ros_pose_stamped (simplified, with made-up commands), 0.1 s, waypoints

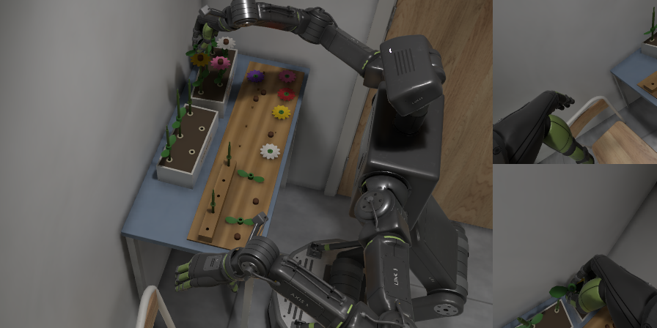R 619 -230 1122, 32 26 -91, 62 -78 0, 5, tips 16 32 124, 16 60 125, 7 45 65, -10 43 57, -22 41 53. L 382 448 1070, 0 0 -100, -100 0 0, 96, tips 15 12 123, 21 -106 124, 4 -106 125, -13 -107 122, -28 -104 102. Base. Camera 221 992 2254, 11 -60 -80, -97 -25 5
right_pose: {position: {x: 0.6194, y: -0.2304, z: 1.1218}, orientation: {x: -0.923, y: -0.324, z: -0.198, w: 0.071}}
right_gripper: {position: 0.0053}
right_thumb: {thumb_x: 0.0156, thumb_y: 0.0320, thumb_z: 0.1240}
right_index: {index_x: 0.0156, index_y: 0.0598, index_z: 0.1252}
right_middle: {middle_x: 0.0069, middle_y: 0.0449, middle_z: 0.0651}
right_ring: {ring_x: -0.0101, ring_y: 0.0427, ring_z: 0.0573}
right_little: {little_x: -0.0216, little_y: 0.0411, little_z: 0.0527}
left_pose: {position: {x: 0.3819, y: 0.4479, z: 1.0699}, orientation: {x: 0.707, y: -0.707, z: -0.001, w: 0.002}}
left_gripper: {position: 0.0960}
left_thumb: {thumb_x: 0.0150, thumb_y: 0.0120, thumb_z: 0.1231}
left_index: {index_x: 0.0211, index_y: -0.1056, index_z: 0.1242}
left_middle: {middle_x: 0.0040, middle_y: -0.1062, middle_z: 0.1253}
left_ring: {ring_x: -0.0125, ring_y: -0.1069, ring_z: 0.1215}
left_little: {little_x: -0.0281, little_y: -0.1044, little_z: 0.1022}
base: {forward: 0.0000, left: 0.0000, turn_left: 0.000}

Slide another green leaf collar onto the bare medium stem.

right_pose: {position: {x: 0.6386, y: -0.2386, z: 1.0499}, orientation: {x: -0.955, y: -0.208, z: -0.207, w: 0.043}}
right_gripper: {position: 0.0000}
right_thumb: {thumb_x: 0.0156, thumb_y: 0.0360, thumb_z: 0.1230}
right_index: {index_x: 0.0156, index_y: 0.0558, index_z: 0.1242}
right_middle: {middle_x: 0.0068, middle_y: 0.0437, middle_z: 0.0672}
right_ring: {ring_x: -0.0101, ring_y: 0.0417, ring_z: 0.0583}
right_little: {little_x: -0.0216, little_y: 0.0401, little_z: 0.0537}
left_pose: {position: {x: 0.3820, y: 0.4483, z: 1.0706}, orientation: {x: 0.707, y: -0.707, z: 0.000, w: 0.001}}
base: {forward: 0.0004, left: 0.0003, turn_left: 0.000}
